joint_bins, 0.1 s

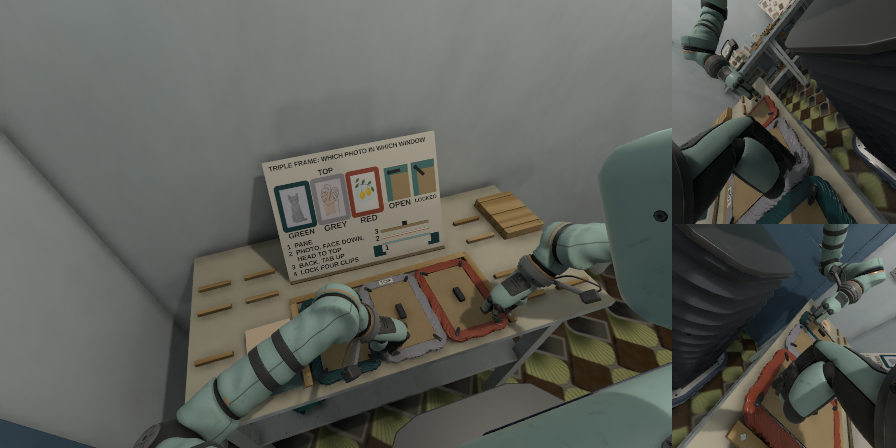R joints 43 76 -60 132 99 -51 -20, 307 -168 43, 0 0 -100, 0 100 0, 0, tips 18 37 68, 15 40 104, 5 36 63. L joints 36 47 -47 130 89 -81 5, 309 67 42, 0 0 -100, 0 100 0, 0, tips 18 -37 67, 15 -41 105, 5 -37 63. Torso joints 251. Base. Camera 82 198 659, 69 -14 -71, -27 -96 -7

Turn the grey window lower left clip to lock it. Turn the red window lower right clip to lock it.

126 128 128 126 128 129 124 0 128 128 128 128 128 128 128 128 128 127 125 126 127 125 128 129 0 128 128 128 129 128 128 128 128 128 128 128 128 128
